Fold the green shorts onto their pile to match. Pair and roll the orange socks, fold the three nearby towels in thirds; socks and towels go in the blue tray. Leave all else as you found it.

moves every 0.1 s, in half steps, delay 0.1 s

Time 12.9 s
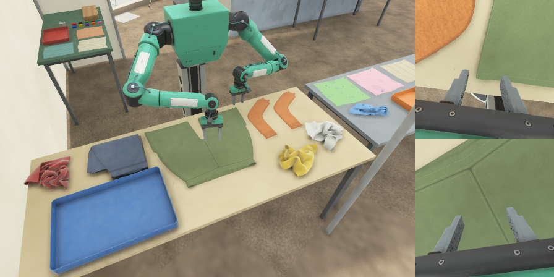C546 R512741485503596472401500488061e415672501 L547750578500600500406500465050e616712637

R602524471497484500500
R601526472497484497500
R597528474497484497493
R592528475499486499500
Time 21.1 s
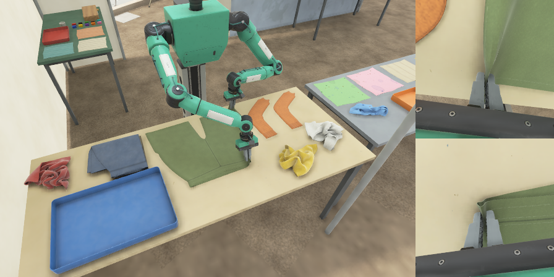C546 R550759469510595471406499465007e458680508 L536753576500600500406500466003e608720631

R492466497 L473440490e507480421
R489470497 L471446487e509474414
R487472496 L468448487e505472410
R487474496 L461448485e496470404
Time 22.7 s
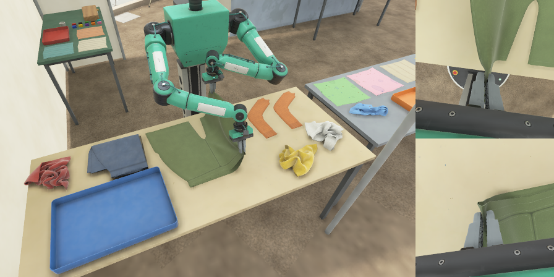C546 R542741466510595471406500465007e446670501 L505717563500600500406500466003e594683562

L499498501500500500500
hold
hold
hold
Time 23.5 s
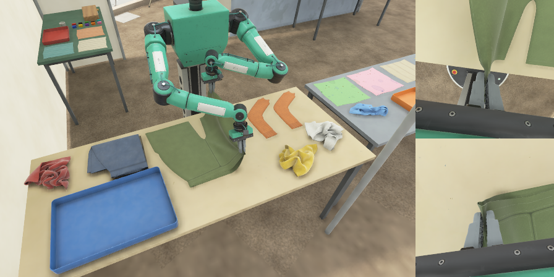C546 R542740466510595471406500465007e446670501 L504716562500600500406500466003e594683562

hold
hold
hold
hold
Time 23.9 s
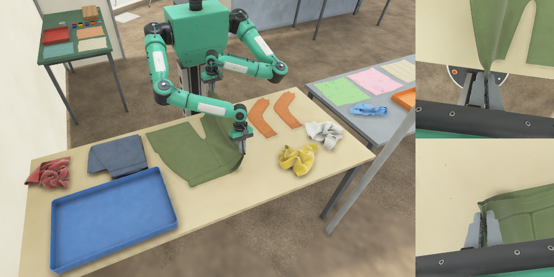C546 R542740466510595471406499465007e446670501 L504716563500600500406500466003e594683562

hold
hold
B500498500
B500491500
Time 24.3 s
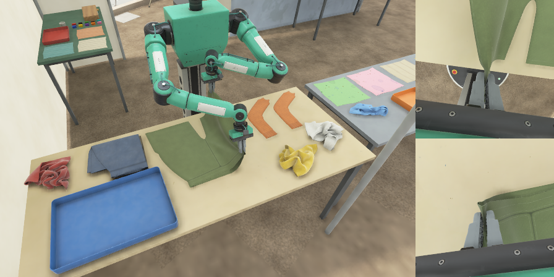C546 R542740466510595471406499465007e446670501 L504716563500600500406500466003e593683562

B500478500
B501464500
B501452500
B501444500
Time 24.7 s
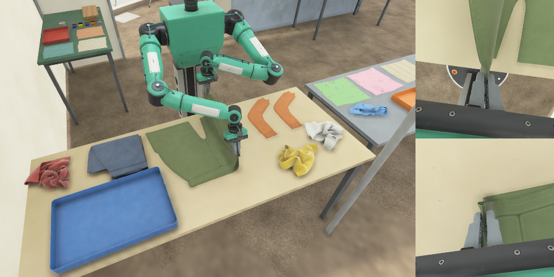C546 R525740459510595471406499465007e433670496 L488716556500600500406500466003e580683556

B501439500
B502439500
B502441500
B501448500
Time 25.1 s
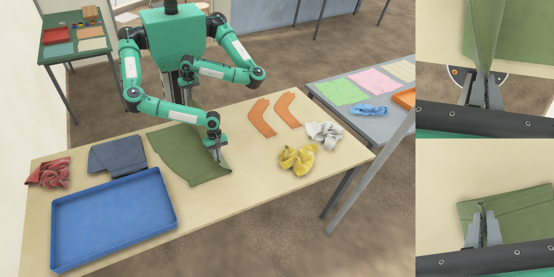C546 R504740451511595471406500465007e409670486 L466716548500600500406500466003e556683547

B501456500
B501468500
B500480500
hold
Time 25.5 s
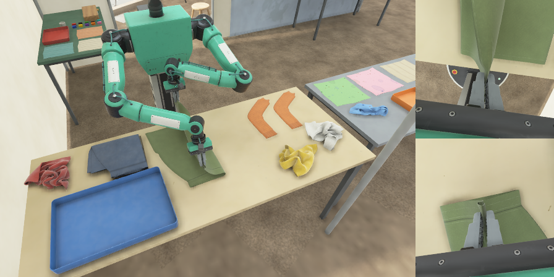C546 R489740445511595471406500465007e395670481 L452716542500600500406500466003e542683542

hold
hold
hold
hold
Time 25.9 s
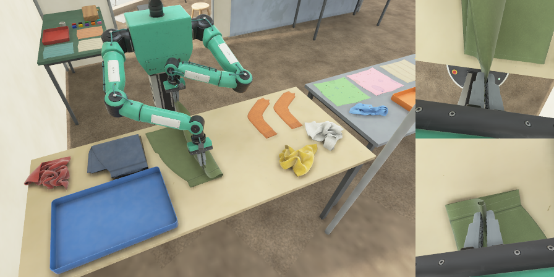C546 R491740446510595471406499465007e395670481 L453716542500600500406500466003e542683542

hold
hold
hold
hold
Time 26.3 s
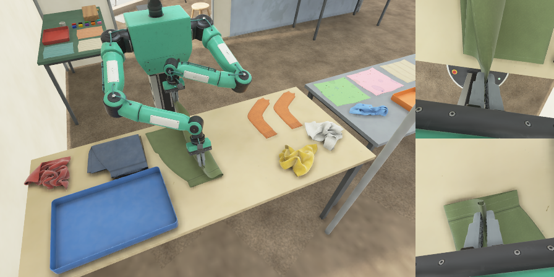C546 R490740445510595471406500465007e395670481 L453716542500600500406500466003e542683542

hold
hold
hold
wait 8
R499500501 L494502500e499492496
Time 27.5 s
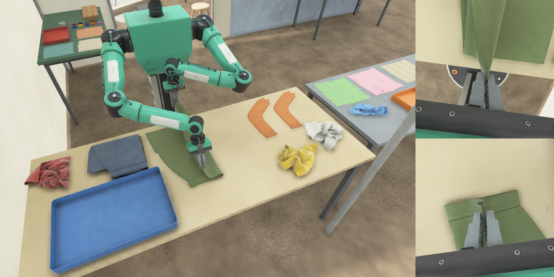C546 R490740446510595471406499465007e395670481 L453716542500600500406500466003e542683542

R497502500501498496500 L489508497501500499500e495484489
R494506500502498493500 L480516494503500497500e489474480
R493510498503498492500 L472524491504500496500e479466473
R493514498504496490500 L465532487504500496500e469472471
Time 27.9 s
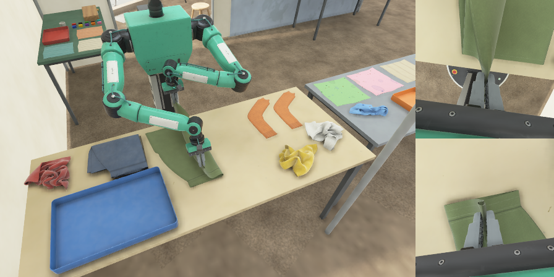C546 R490742445515595472407504464007e392671481 L449720541502600502406503466003e539678537

R493516498506496486500 L461536482506500494500e459494475
R492518500505496485500 L458540482506500494500e451512481
R490518498505494485500 L452544482506500494500e448520483
R492518497506494483500 L452546482507500493500
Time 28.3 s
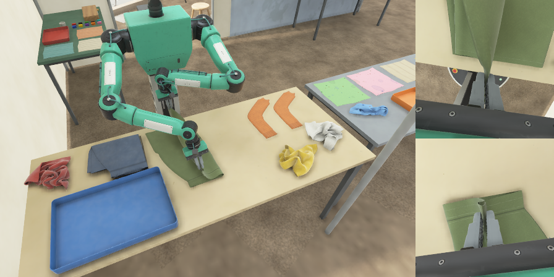C546 R488746445524594476409514461007e385675481 L441728537506600506406508466003e528679532

R492518497507494485500 L454546481507500493500
R490520498506494486500 L456546484507502493500
R493518498505496485500 L459544484506502494500
R492520500504496487500 L464544485506500494500
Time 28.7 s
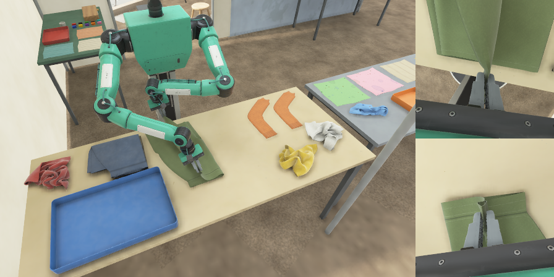C546 R486750444536592482413526458008e379680482 L431738533512599512407515467003e515684530

R490518498504496487500 L465544487507500493500
R490520498506496486500 L465546487510502493500
R489522497507496487500 L464550485510502493500
R487524498507496487500 L462552484509502492500
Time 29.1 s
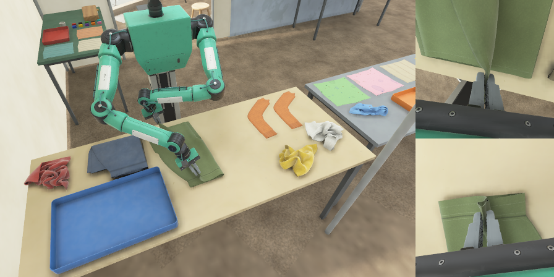C546 R484755443545588487417536457008e374684484 L423749529517597519408523469003e503688530

R490524498506496489500 L465552487509502492500
R490522498506496489500 L468546487509502492500
R490518498506496492500 L473540490507502493500e445508503
R493514501504498493500 L480530494506500494500
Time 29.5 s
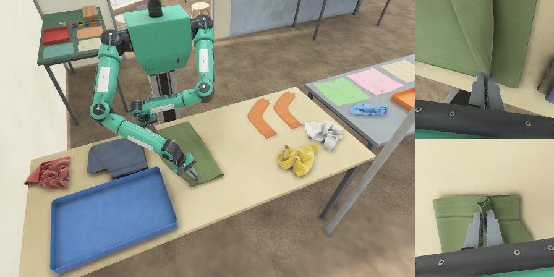C546 R481761442553584493422545457008e372689487 L415760526524594525409531472003e490692531

R497508503 L489518497503500497500
R500502503501500499500 L497508500
L499500501
hold
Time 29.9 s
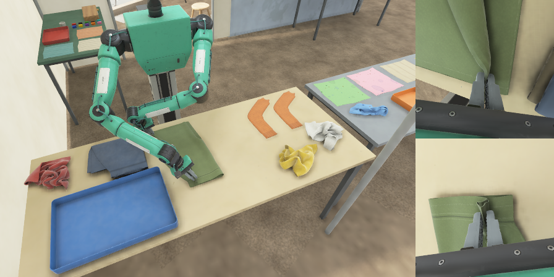C546 R481762442555583495424548457008e371690487 L413764525526593527410533473003e487693532

hold
L501498501500500500510
L501498501500500500504
hold
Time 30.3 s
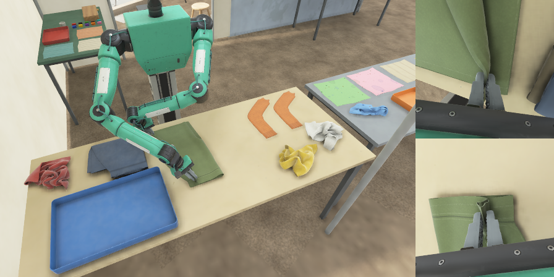C546 R480762442555583495424548457008e371690487 L413764525526593527410533473009e486693532

hold
R500498503500498500513 L501498504500500500512
hold
R500498503500500500516 L501498501500500500512
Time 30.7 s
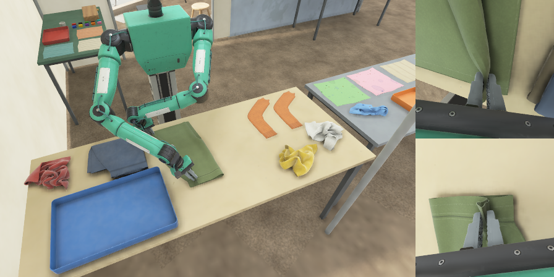C546 R480762442555583495424548456021e371690487 L413764525526593527410533473017e486693532

R503498503
R501498501500500500508 L501498501500500500508
R496492501500502503500 L499494501499500501500
R484484498497502506508 L493484498497500506508
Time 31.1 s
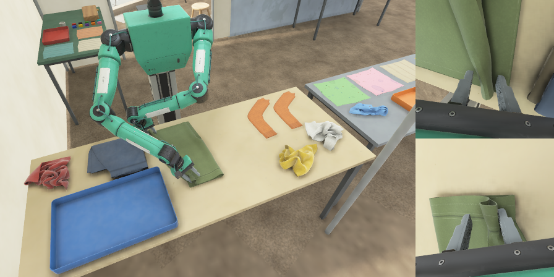C546 R481762442555583495424548457042e371690487 L413764525526593527410533473037e487692532

R473470495494504511500 L487468496496498513500
R462454492493506518500 L483452491493496518500
R462446492493506521500 L485446490491496520500
R469450497493504521500 L492448491493496518500
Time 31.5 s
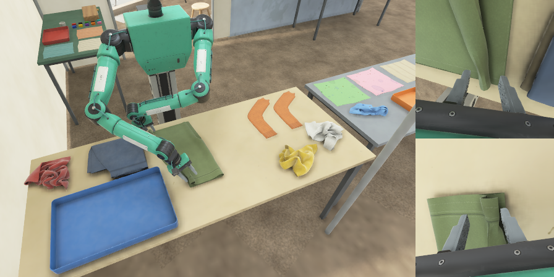C546 R474755440546588490418538458050e366682484 L410756523516596524407523470045e491690531

R477456502495500521500 L506450494494498514500e538482491
R483456508500494523500 L521452493496498513500e548480492
R484458515502490526500 L533452494497498511500
R484456518505484528500 L543452492497498511500
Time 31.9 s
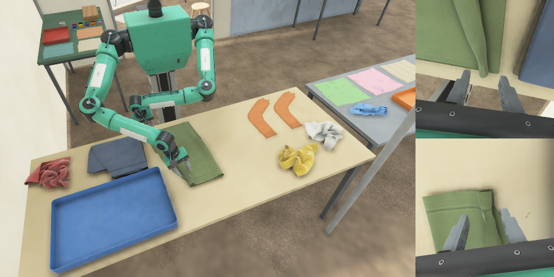C546 R469746440532594489414524456050e367674480 L412745521505598520406511468045e501686529

R484458521507480527500 L547452494496498510500
R485462520507480527500 L551456495497498508500
R484466518507480527500 L550460497498498507500
R488470517505480526500 L545466495497498506500
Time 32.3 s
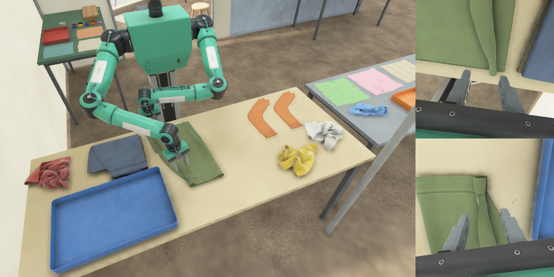C546 R465737445511599497418507443050e372666478 L423735519497598517406503466045e515684530

R490476513502482520500 L535474496499500504500
R493482510501488513500 L524482499500500503500
R496488507501494507500 L514490500
R499496504
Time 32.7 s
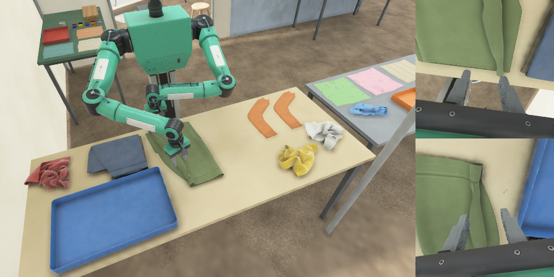C546 R463733446501600499423500436050e376663477 L429731518494598516406500466045e522682531

hold
hold
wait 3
L503498503
R501498504
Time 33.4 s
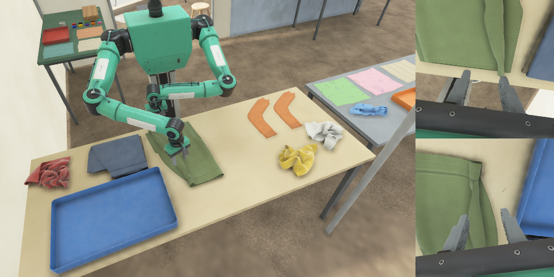C546 R463733446500600500424500436050e376663477 L429731518494598517406501466045e522682531

hold
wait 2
L503498503499500501500
R501498504500502500500
R501498504500506500500 L504500501499502499500
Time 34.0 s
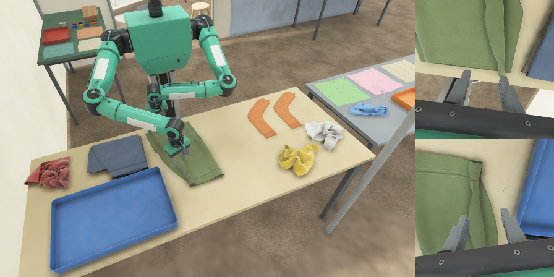C546 R463733447500600500423500436050e376663477 L429731518494598516406500466045e522682532

R501500507500510500500 L506500503499504499500
R501500510500514500500 L508500503497506500500
R501500510500516500500 L510500502496506499500
R501500513500518500500 L511500503496506499500
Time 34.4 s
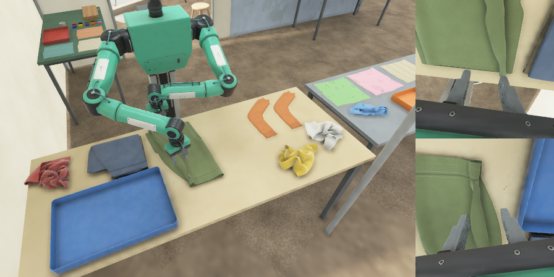C546 R464734448500600500418500442050e376663477 L431731518495599515405500469045e523681532

R501502513500520500500 L513500502496508499500
R501502516500522500500 L516502502496508499500
R503502517500524500505 L517502500496510499500
R503502517499526501500 L518502502494510500500
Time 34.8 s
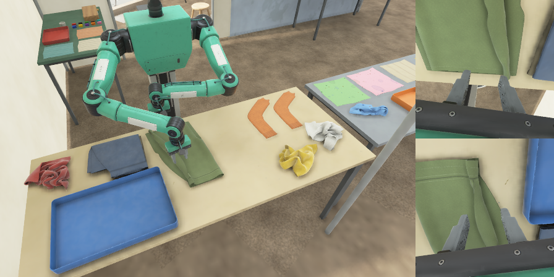C546 R464734450500600500410500456050e375664478 L434732518497599512403500474045e526680532

R503502517500528500500 L518502502493510498496
R502504520500530500500 L518502502493512498500
R502504520500532500500 L518504502493512498500
R501504521500532500500 L521504502493514498500e520488503
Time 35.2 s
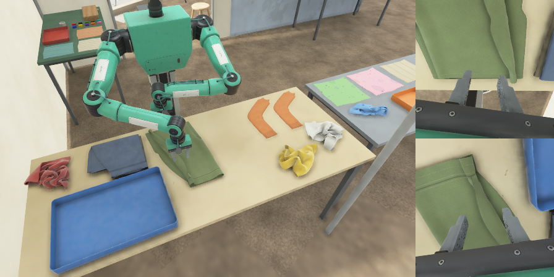C546 R464736454500600500403500476055e375666478 L437732517499600508402500483041e529679533

R501504521500534500504 L521504502493514498500e520486503
R501506521500534500500 L521504502492514500500
R502506523500534500500 L524504502492514500500
R502506523500536500500 L524504502492516500500
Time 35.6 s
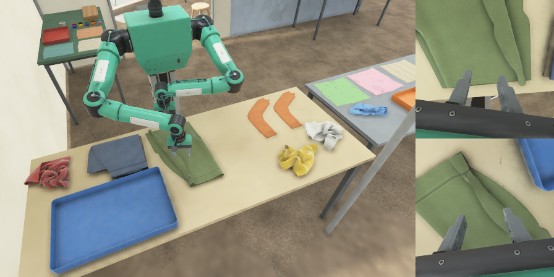C546 R465737458500600500400500505059e375668478 L443734517500600501400500494041e534677534

R502506523500536500500 L521506502492516500495
R501506524500536500500 L523508500492516500500
R500506525500534500505 L523506500492516500500
R501508527500534500500 L524506502490516501500
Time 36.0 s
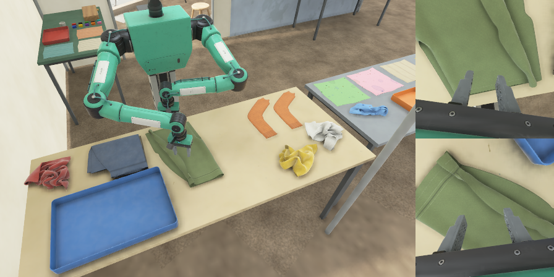C546 R465739463500600500405500531064e374670479 L448735517500600495400500507036e539676536

R502510526500534500500 L524506502490516501500
R501508524500534500500 L524506502490518501500
R500508525500532500500 L521508502490518501500
R498510524500532500500 L521508502490516501500
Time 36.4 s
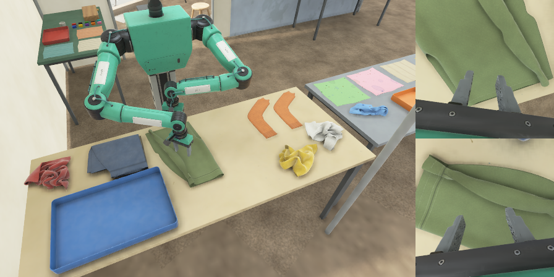C546 R465741467500600500415500552064e374673480 L452737517498599488402500518036e545675540

R500510523500530500500 L521508502490516501494
R500510523499528501500 L521508502491518503500
R498510524500526500506 L521508502491518503500
R498510524500524500500 L518508505491516503500
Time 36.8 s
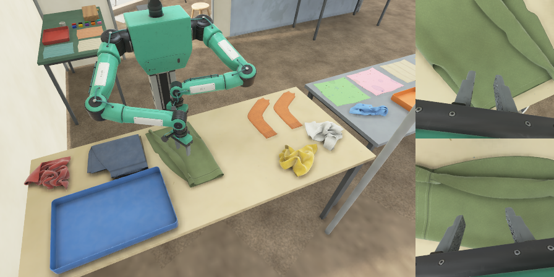C546 R465744472500600500428500569064e373675481 L457739516494598482405500531030e551674544

R498510521500524500500 L517510503491516503500
R498510521500522500500 L517510503491516503500e528492520
R497512520500518500500 L517510503490516504500
R497512520500514500500 L514510503491516505500
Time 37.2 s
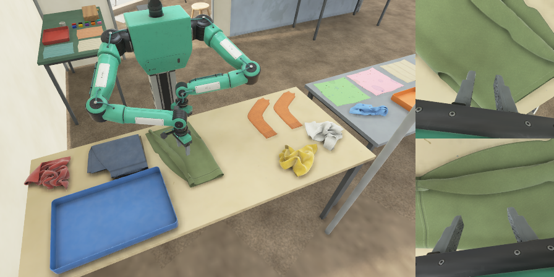C546 R465746476500600500441500581070e373678482 L461741517489597477409500542030e557673548

R497512520500512500500 L513512504493516504500
R495512518500510500500 L513512504493516504500
R494514517500508500500 L511512506493516504500
R495516515 L510514504493514504500
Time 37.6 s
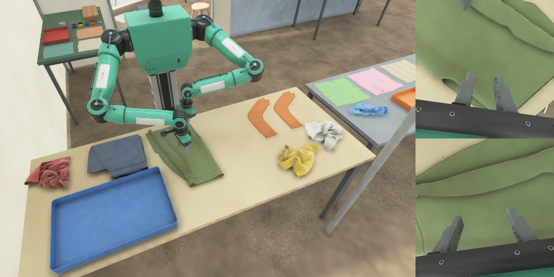C546 R464749480500600500448500586070e372681483 L464744517483595473415500553030e562673553

R495518515 L508518506493516504500
R493526515 L510530507491518505500
R493534515 L508542506491518505500
R493540518 L508552506493518507500e514516526
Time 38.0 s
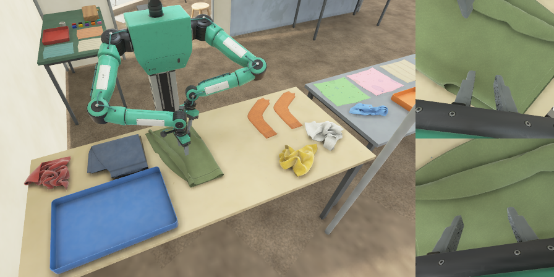C546 R463756484500600500449500586070e371684484 L466751518475592470424500565030e566676559

R494540517 L507556504493518507500e511516523
R494540514 L507554504493518507500e509516521
R494536514 L506548506493516507500e505514517
R496526510 L504536504496510504500e503512511
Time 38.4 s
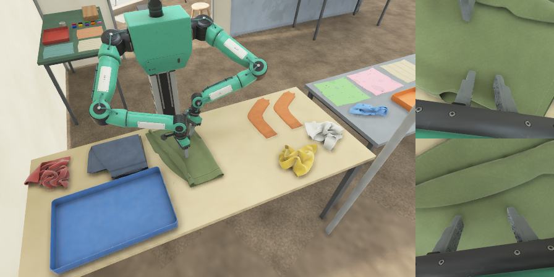C546 R462764486500600500449500586070e371688486 L468762519467589470432500573030e567680563

R497518506 L503524503497506503500e501508507
R497508503 L500512503
L500504503
hold
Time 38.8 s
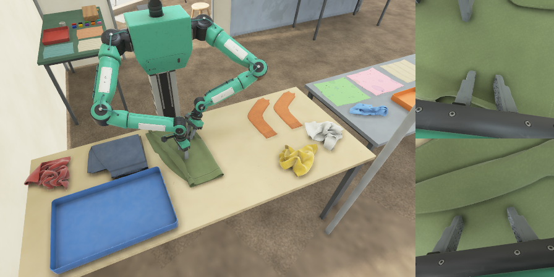C546 R462767487500600500449500586070e371689486 L468766519464588469435500576030e568681565

hold
R496500501
R493498501
R490498498
R486498497
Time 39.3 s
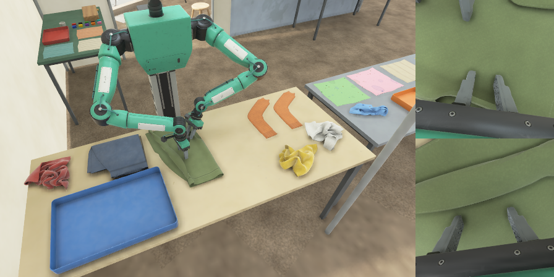C546 R461767487500600500449500586070e371689486 L468766519464588469435500576030e568681565

R480498494
R475498491500502500508
R466498488
R463498488500500500513
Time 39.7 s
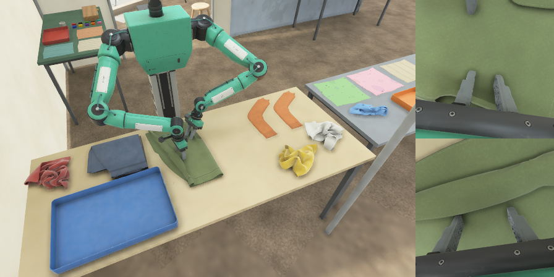C546 R457766485500600500450500587078e366688486 L468766519464588469435500576030e568681565

R458498485
R456500484500500500507
R454500484
R454498484499500501505
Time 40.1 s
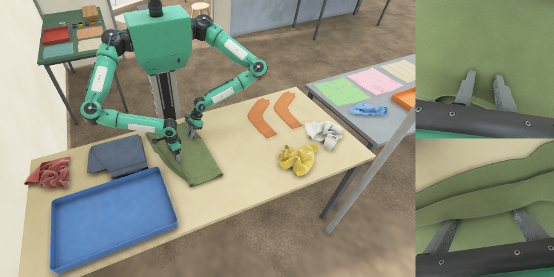C546 R448766482500600500450500586090e357686487 L468766519464588469435500576030e568681565

R456498484
R462500487500500500500
R463500488
R470498490500500500505
